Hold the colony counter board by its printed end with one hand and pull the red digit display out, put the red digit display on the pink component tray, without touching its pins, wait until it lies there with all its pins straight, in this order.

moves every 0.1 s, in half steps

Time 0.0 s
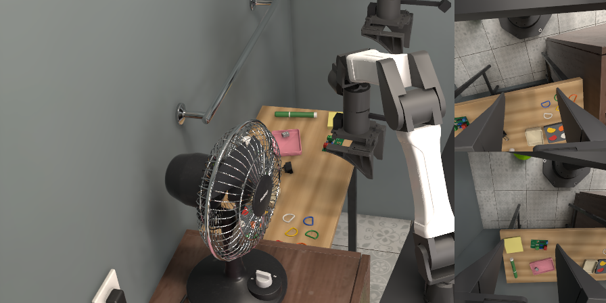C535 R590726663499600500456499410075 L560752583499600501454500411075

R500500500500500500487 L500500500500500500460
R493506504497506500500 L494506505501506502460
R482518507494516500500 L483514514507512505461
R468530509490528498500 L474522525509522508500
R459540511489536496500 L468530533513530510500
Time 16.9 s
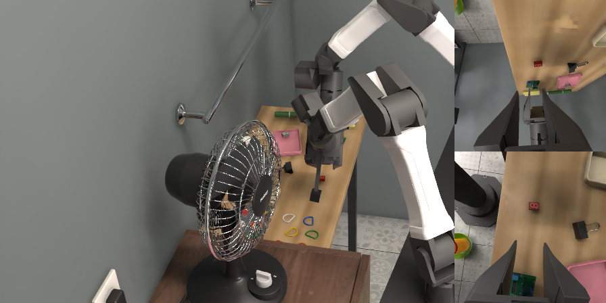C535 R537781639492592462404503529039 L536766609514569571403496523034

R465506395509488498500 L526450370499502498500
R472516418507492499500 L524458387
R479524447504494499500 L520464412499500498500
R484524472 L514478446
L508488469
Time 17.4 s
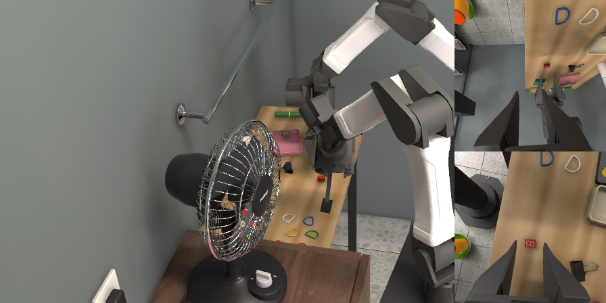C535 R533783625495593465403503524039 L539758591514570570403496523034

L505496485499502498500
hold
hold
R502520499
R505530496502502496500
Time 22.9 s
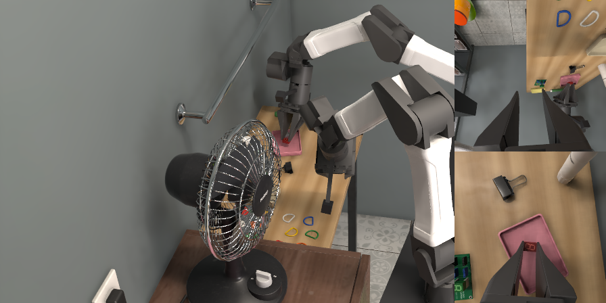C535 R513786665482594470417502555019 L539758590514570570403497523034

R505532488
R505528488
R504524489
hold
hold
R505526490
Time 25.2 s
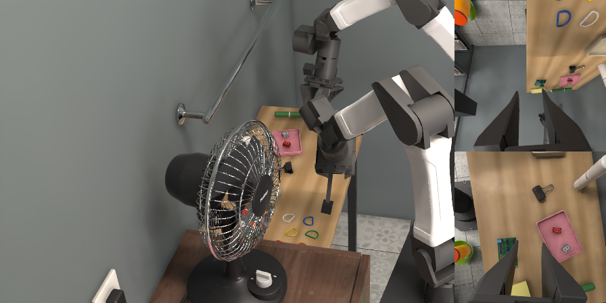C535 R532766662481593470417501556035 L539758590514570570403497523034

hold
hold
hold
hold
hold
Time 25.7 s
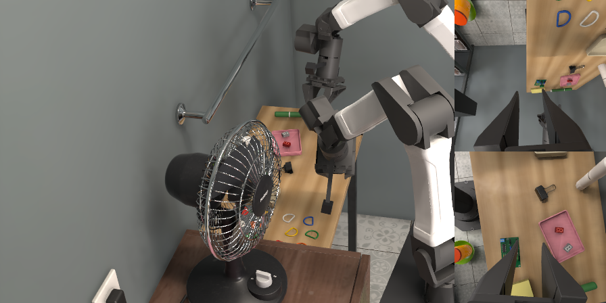C535 R533765662481593470417501556035 L539758590514570570403497523034

hold
hold
hold
hold
hold
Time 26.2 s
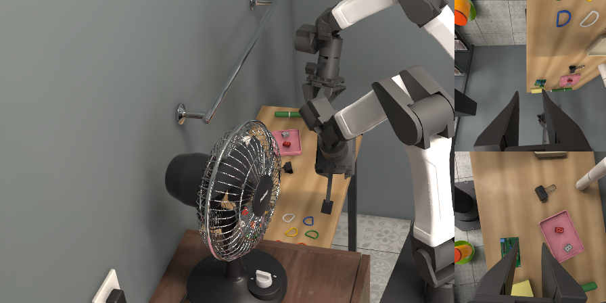C535 R533765662481593470417501556035 L539758590514570570403497523034

hold
hold
hold
hold
hold
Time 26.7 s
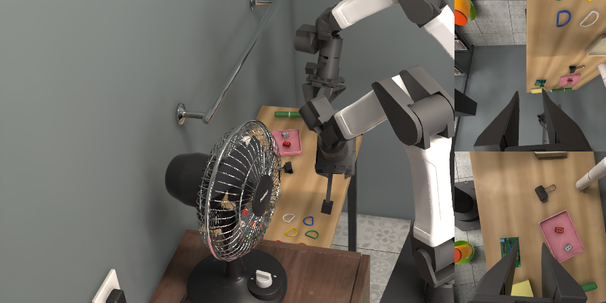C535 R533765662481593470417501556035 L539758590514570570403497523034

hold
hold
hold
hold
hold
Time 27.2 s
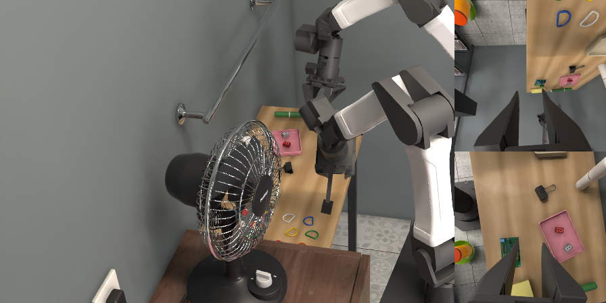C535 R533765662481593470417501556035 L539758590514570570403497523034

hold
hold
hold
hold
hold
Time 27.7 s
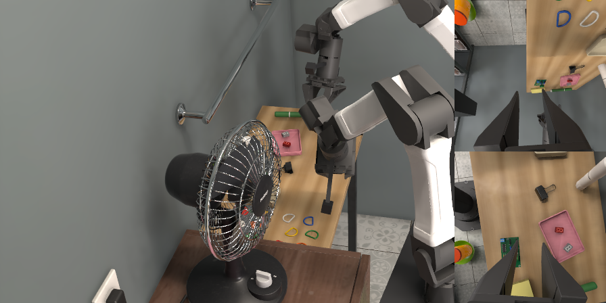C535 R533765662481593470417501556035 L539758590514570570403497523034

done
